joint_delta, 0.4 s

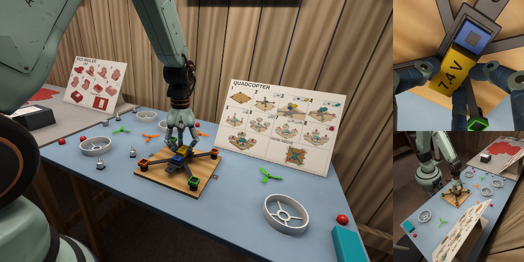R joints 5 20 116 -4 34 -91, 404 -52 67, -1 -5 -100, 1 100 -5, 30, tips 0 -30 147, 17 11 145, -16 11 145. Torso joints 218. Base. Camera -82 -297 406, 83 33 -45, 40 -92 7

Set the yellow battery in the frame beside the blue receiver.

R500506501499493501485t500512496i499492498m499493499 B500500500
